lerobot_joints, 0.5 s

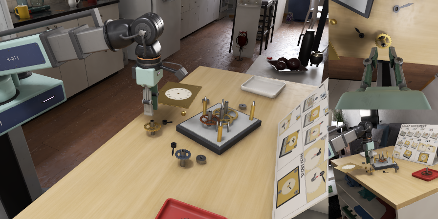R joints -14 103 67 67 0 -103 4, 610 143 95, 0 0 -100, 18 -98 0, 27. Torso joints 558. Base. Camera 996 -444 489, -44 75 -50, 87 50 -1
{"j1.pos": -14.3, "j2.pos": 103.2, "j3.pos": 66.7, "j4.pos": 66.7, "j5.pos": 0.0, "j6.pos": -103.1, "j7.pos": 4.1, "grip.pos": 28, "t1.pos": 557.6, "forward.pos": 0.0, "left.pos": 0.0, "turn_left.pos": 0.0}

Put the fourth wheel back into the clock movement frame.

{"j1.pos": -14.2, "j2.pos": 99.2, "j3.pos": 63.1, "j4.pos": 63.1, "j5.pos": 0.0, "j6.pos": -99.1, "j7.pos": 4.0, "grip.pos": 28, "t1.pos": 557.6, "forward.pos": 0.0, "left.pos": -0.2, "turn_left.pos": 0.0}
